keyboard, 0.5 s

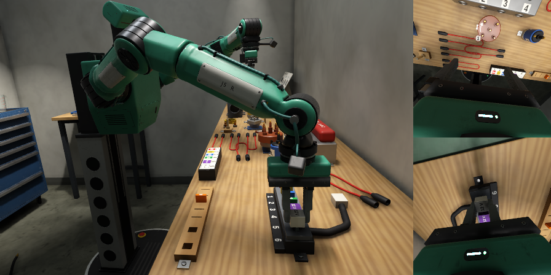R 162 307 496, 0 100 1, -99 0 14, 27. L 181 80 1154, 0 100 0, -15 0 -99, 110. Base. Camera 377, -2 26 97, 100 7 0

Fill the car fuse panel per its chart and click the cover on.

R> f10 x27 L> w1
